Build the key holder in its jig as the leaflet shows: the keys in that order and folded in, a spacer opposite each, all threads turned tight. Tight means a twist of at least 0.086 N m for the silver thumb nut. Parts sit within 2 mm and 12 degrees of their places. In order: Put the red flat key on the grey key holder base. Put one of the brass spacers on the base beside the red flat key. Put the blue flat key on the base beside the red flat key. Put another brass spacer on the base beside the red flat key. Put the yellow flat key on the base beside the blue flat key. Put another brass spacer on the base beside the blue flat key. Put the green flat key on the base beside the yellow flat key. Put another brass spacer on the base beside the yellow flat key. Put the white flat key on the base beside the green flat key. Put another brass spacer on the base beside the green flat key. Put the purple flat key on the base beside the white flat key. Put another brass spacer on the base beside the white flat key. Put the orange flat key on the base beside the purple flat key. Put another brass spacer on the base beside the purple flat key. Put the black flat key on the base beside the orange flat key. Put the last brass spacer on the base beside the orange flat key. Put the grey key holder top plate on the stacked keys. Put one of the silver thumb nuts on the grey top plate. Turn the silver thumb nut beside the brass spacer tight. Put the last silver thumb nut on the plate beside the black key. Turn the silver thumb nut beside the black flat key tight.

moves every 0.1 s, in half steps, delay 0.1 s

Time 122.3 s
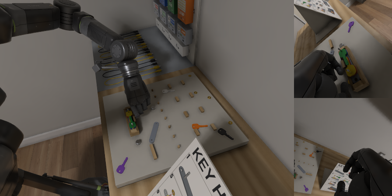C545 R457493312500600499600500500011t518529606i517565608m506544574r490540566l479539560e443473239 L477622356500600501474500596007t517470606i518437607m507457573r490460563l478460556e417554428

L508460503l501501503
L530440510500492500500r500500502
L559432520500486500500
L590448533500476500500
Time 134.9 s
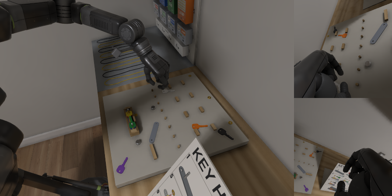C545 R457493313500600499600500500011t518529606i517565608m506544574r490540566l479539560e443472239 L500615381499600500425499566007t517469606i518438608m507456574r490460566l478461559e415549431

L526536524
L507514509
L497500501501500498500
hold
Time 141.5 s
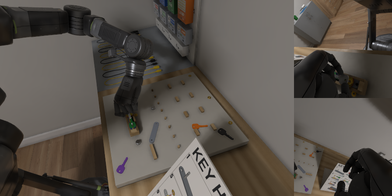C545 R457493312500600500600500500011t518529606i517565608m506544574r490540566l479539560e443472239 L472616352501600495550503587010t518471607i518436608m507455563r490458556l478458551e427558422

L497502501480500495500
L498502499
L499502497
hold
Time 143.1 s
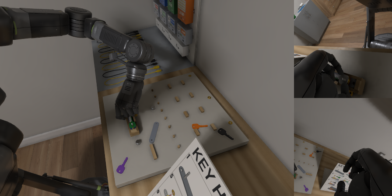C545 R457493313500600499600500500011t518529606i517565608m506544574r490540566l479539560e443472239 L471620352500600500550500587010t517471607i518436608m507455563r490457556l478458551e429560420

Lt500501500i500499500
Lt500502500i500498500
Lt500503500i500497500
Li500496500m500501504r500500503l500501501
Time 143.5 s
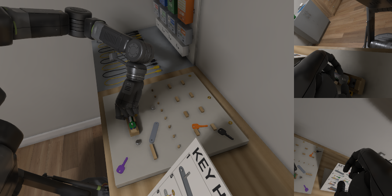C545 R457493312500600499600500500011t518529606i517565608m506544574r490540566l479539560e443472239 L471620352500600500550500587013t517473607i518434608m507455563r490457556l478458551e429560420

Lm500500506r500501504l501502505
Lm500500506r500504505l500501504
L499490497t500500499m500500506r500502505l500501503
L499472497m500501505r500499504l501502503
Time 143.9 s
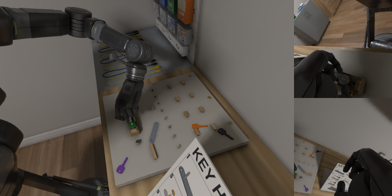C545 R457493312500600499600500500011t518529606i517565608m506544574r490540566l479539560e443472239 L471620352500600500550500587016t517474607i518431608m507456569r490460561l478460555e429560420

L501454498500496500500r500499503l501502503
L502444501500486500500r500500502
L505450504500468500500
L510468508500442500500r500501501l500499501e463474534
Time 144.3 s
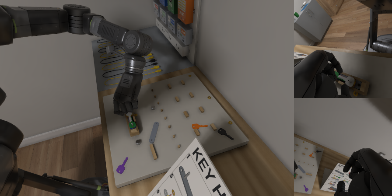C545 R457493312500600499600500500011t518529606i517565608m506544574r490540566l479539560e443472239 L472611353500600500545500589015t517474606i518431608m507457574r490459565l479462558e429557421

L515488512502424501500e453474537
L519498513500414506500r500500501
L517510512499420510500l500500501
L514534509498440512500
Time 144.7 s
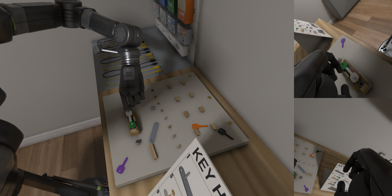C545 R457492313500600499600500500011t518529606i517565608m506544574r490540566l479539560e443472239 L476610356496600499490500599015t517474606i518431608m507457574r490460566l479461559e419552428

L509556505498464512500m499500501
L506560500498482512500
L503550499499494508500
L499526497
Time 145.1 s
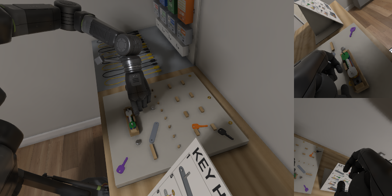C545 R457493312500600499600500500011t518529606i517565608m506544574r490540566l479539560e443473239 L477619356489599497473500596015t517474606i518431608m506457574r490460566l478461560e419555428

hold
L498498499500500500500
L498498499
hold
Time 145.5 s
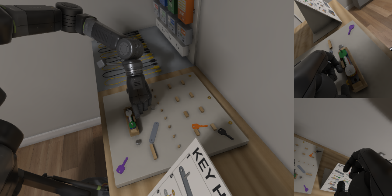C545 R457492312500600499600500500011t518529606i517565608m506544574r490540566l479539560e443473239 L477622356488599497473500596015t517474606i518431608m506457574r490460566l478461560e419556427

L499498497t500499500i499502499
L499502497t501495500i500506499
L499506497i500505500
L499510497
L501510498t500500499i500501499m500500499
L501512498t499502500i500501499m501500500
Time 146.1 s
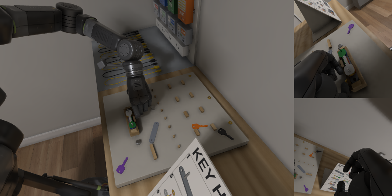C545 R457493312500600499600500500011t518529606i517565608m506544574r490540566l479539560e443473239 L477623356488599497473500596008t518470606i518436608m506457574r490460566l478461560e419557427

L501512498i500502499
L499510497t500499500i501504499m500500499r500500499l501500499
L499510497t500500501i500500501m500499500r500501500l501500500
L498510499t500497500i500502500m500500499r500500499l500500499
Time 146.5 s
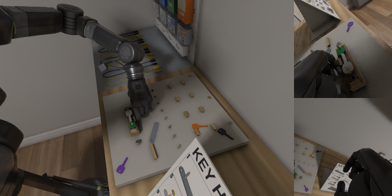C545 R457493312500600499600500500011t518529606i517565608m506544574r490540566l479539560e443472239 L477626356488599497473500596007t517470606i518439607m506457573r490460566l479461559e419558426

L498510499t500499500i499498501m500500501r500500501l500500501
L498508499i500499500
L499504497
hold
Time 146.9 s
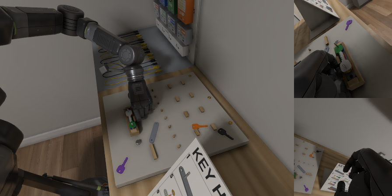C545 R457493312500600499600500500011t518529606i517565608m506544574r490540566l479539560e443473239 L477628356488599497473500596007t517469606i518437608m506457574r490460566l479461560e419559426

hold
Lt500496500i500504500
hold
L499500497t500496500i500504500
Lt500497500i500504500
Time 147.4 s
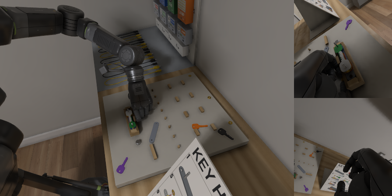C545 R457493312500600499600500500011t518529606i517565608m506544574r490540566l479539560e443473239 L477628356488599497473500596003t517467606i518440607m506457574r490460567l479461560e419559426

Li500504500
Lt500498500i500504500
Lt500501499i500501499r500500499l500500499
Lt501498498i501503498m500500498r500500497l500499498
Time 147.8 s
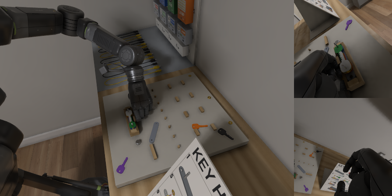C545 R457492312500600499600500500011t518529606i517565608m506544574r490540566l479539560e443472239 L477628356488599497473500596001t517465607i518442608m506457574r490460567l479461560e420559426

Lt501496497i501505497m500500497l501500497
Lm500500497r500500497l501499497
L498500499t501494498i501506498m500500497r500500497
Lm500500497r500500497l501500498
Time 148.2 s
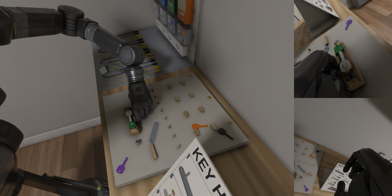C545 R457493312500600499600500500011t518529606i517565608m506544574r490540566l479539560e443472239 L477628356488599497473500596001t518465606i519442607m506457571r490460564l479461557e420559426

Lm500500497r500500497l500500498
Li501506497m500500497r500500497l500500498
hold
Lt500494497m500500497r500499497l500499498
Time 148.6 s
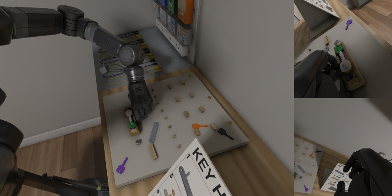C545 R457493312500600499600500500011t518529606i517565608m506544574r490540566l479539560e443472239 L477628356488599497473500596001t518465606i519442608m507457567r490460560l479460554e420559426

hold
L499498497
L501496498m500499498r499499499l500499499
L501492498
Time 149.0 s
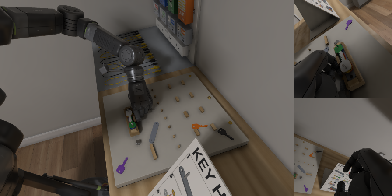C545 R457493312500600499600500500011t518529606i517565608m506544574r490540566l479539560e443472239 L477628356488599497473500596001t517465606i519443608m507456564r490459557l478459552e420559426

L503480499501500496500
L506466500501500490500m500499499r500499499l500500499
L504456499503500484500
L499450497505500480500
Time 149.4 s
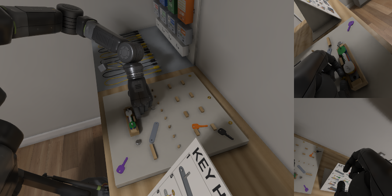C545 R457493313500600499600500500011t518529606i517565608m506544574r490540566l479539560e443472239 L478624356492600498473500596001t517465606i519443608m507455563r490458556l478458551e419558426

L498448495505498485500
L499448491503492492500
L499462478501470498500
L497482461502448501500
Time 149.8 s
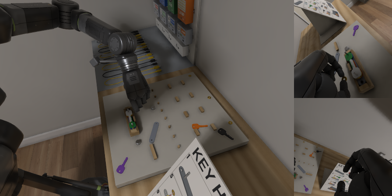C545 R457492313500600499600500500011t518529606i517565608m506544574r490540566l479539560e443473239 L478614356500600500470500595001t517465606i519443608m507455563r490458556l478459551e416554429

L493496447500432500500e496526492
L493498440500424500500e496560480
L493498440498422499500e496592463
L499496449498428499500e502598452
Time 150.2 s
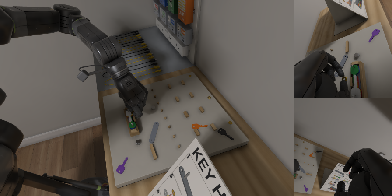C545 R457492312500600499600500500011t518529606i517565608m506544574r490540566l479539560e443472239 L477614346500600501432499573001t517465606i519443608m507455563r490458556l478459551e416558428

L499498460500442500500e506582451
L500498475501460498500
hold
hold
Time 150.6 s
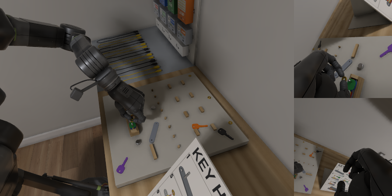C545 R457492312500600500600500500011t518529606i517565608m506544574r490540566l479539560e443472239 L477613339500600500411500545001t517465606i519443608m507455563r490458556l478459551e417574419

hold
hold
L497498497
L496500494
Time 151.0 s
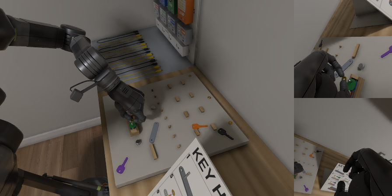C545 R457493313500600499600500500011t518529606i517565608m506544574r490540566l479539560e443472239 L477613339500600500411500545001t517465606i519443608m507455563r490458556l478459551e417574419

L492502493
L493506495
L494510498
L498510499
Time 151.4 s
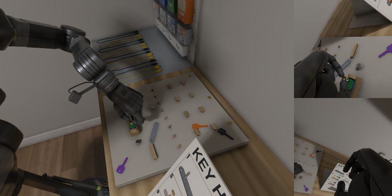C545 R457492312500600499600500500011t518529606i517565608m506544574r490540566l479539560e443472239 L476614339500600500411500545001t517465606i519443608m507455563r490458556l478459551e416575419

L498506499502500501500
L501504498504500506500
L501504496506500513500
L501504496509500518500
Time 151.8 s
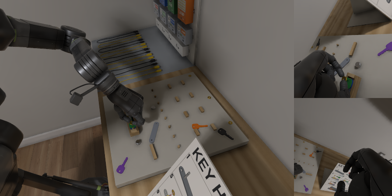C545 R457492313500600499600500500011t518529606i517565608m506544574r490540566l479539560e443472239 L476616339497600502411496545001t517465606i519443608m507455563r490458556l478459551e418575417

L501504496509500518500
L501502498508500513500
L501502498
L499500497
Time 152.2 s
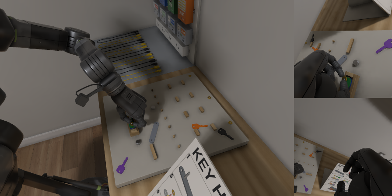C545 R457493312500600499600500500011t518529606i517565608m506544574r490540566l479539560e443472239 L476617339488599507412486544001t517465606i519443608m507455563r490458556l478459551e421576415

L498502499
L498502499496500494500
L496502499492500487500
L496504499491500482500
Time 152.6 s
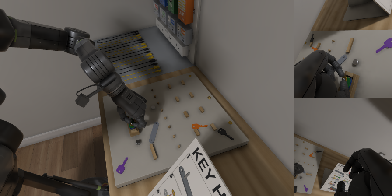C545 R457493313500600499600500500011t518529606i517565608m506544574r490540566l479539560e443472239 L476618339489599505411488545001t517465606i519443608m507455563r490458556l478459551e421576415

L496508499493500485500
L498510499494500487500
L499506497
hold
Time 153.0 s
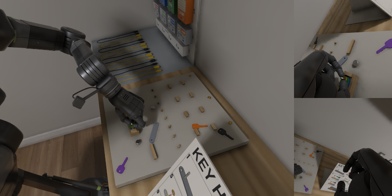C545 R457492313500600499600500500011t518529606i517565608m506544574r490540566l479539560e443472239 L476619339499600500411499545001t517465606i519443608m507455563r490458556l478459551e416576418

hold
hold
Lt501497499i501503499
Lt500499500i500501500
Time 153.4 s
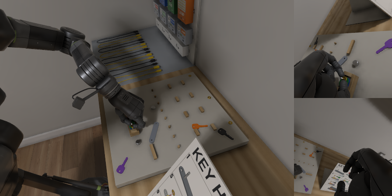C545 R457493312500600499600500500011t518529606i517565608m506544574r490540566l479539560e443472239 L476620339500600500411500545001t517465606i519443608m507455563r490458556l478459551e415576418

Lt500501500i500499500
Lt500502500i500498500
Lt500503500i500497500
Lt500503500i499495500m500501505r500502503l500501501
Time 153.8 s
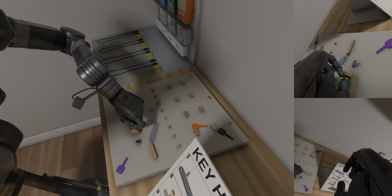C545 R457492312500600499600500500011t518529606i517565608m506544574r490540566l479539560e443472239 L476620339500600500411500545004t517467606i519441608m507455563r490458556l478459551e415576418

Lm500501506r500502506l501502505
Lm500500506r500500505l501501504
L499488497m500500506r500500503
L499468497m500501505r500500502l500500502
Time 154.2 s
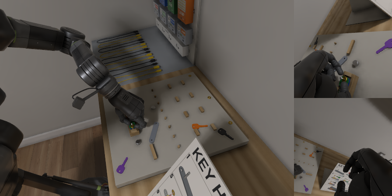C545 R457493312500600499600500500011t518529606i517565608m506544574r490540566l479539560e443472239 L476619339500600500411500545007t517469606i518437608m507456570r490459562l479460555e415576418

L499450497m500501504r500500502
L498442495r500500502
L493452477r500500502l500500502
L487474451r500500502
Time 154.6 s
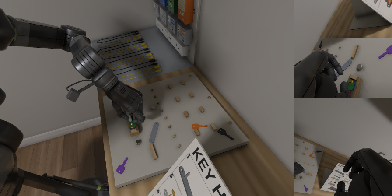C545 R457492313500600499600500500011t518529606i517565608m506544574r490540566l479539560e443472239 L475610338500600500411500545007t517469606i518437608m507457574r490459564l478460557e418574418

L479492421500498500500r500500502
L472500397l501500501
L468514385
L470540386500498500500e532558403
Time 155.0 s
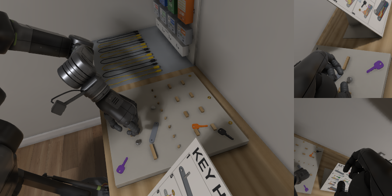C545 R457493312500600499600500500011t518529606i517565608m506544574r490540566l479539560e443472239 L471609323500600500410500544007t517469606i518437608m507457574r490459566l479460559e424581408

L473560406l500501501e513550420
L479560431
L486544461
L493522483
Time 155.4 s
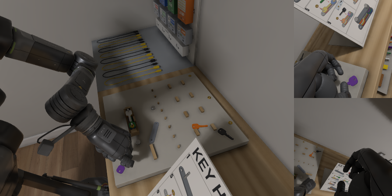C545 R457493312500600500600500500011t518529606i517565608m506544574r490540566l479539560e443473240 L467621306499600500410499543007t517469606i518437608m507457574r490459566l478461560e428592391

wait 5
L500500500
hold
hold
hold
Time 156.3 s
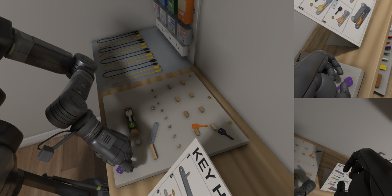C545 R457493312500600500600500500011t518529606i517565608m506544574r490540566l479539560e443473240 L467622305500600500410500543007t517469606i518437608m507457574r490459566l478461560e427593391

Lt500503500i499498500
L500504500t500505501i499496500
L500508500
L498512499t500502500
L498510499501498498500
L500510500
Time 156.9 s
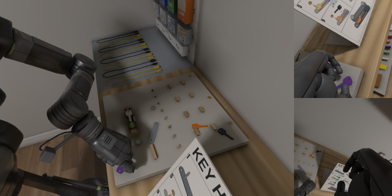C545 R457493312500600500600500500011t518529606i517565608m506544574r490540566l479539560e443473240 L467623305500600500410500543013t517473607i517433608m507457574r490459566l478461560e427593391

L501510498
L501512498
L498512499
L498512499
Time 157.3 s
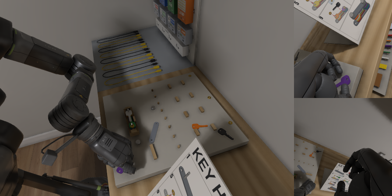C545 R457492312500600500600500500011t518529606i517565608m506544574r490540566l479539560e443473240 L467626305500600500410500543013t517473606i517433608m507457574r490459566l478461560e425594391

L498510499
L501508498
hold
L498498499
